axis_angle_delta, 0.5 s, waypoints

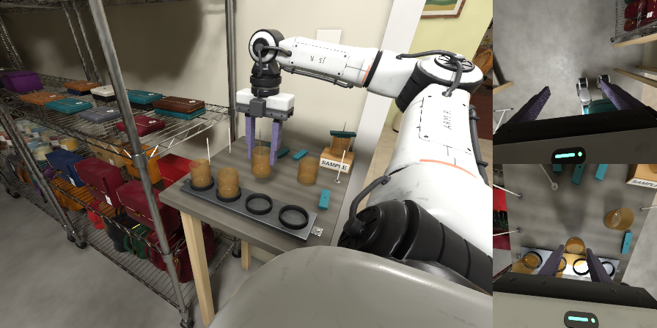R 327 -546 100, 1 0 -100, -100 1 -1, 55. L 396 193 329, 0 0 -100, 0 -100 0, 128. Base. Head -61 31. Camera 114 -79 386, 42 -75 -52, -87 -49 0

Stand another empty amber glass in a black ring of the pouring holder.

right position: -3.4 8.3 0.3; rotation: 0.38 0.93 0.02 0.8; gripper: 4.5
left position: 0.0 0.0 0.0
base: 0.0 0.0 0.0
